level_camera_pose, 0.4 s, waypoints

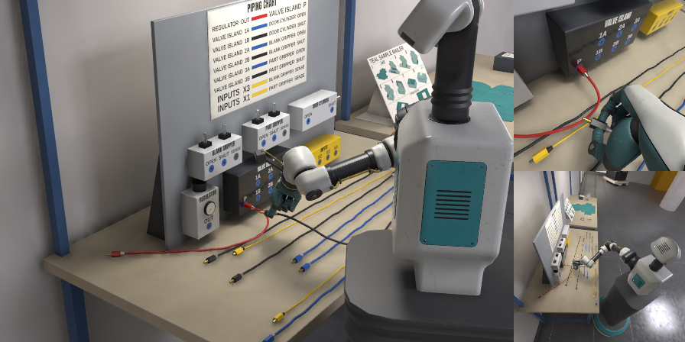R 30 881 1694, -39 91 -12, 15 19 97, 2, tips 18 34 106, 18 58 107, 7 45 62, -10 44 55, -22 42 50. Base. Camera 963, 0 40 92, 100 1 0
R507720674461591488515519597002t500500500i500500500m500500500r500500500l500500500 B500500500

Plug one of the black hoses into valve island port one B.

R513721694461592496545523586000t502511494i502490495l501500500
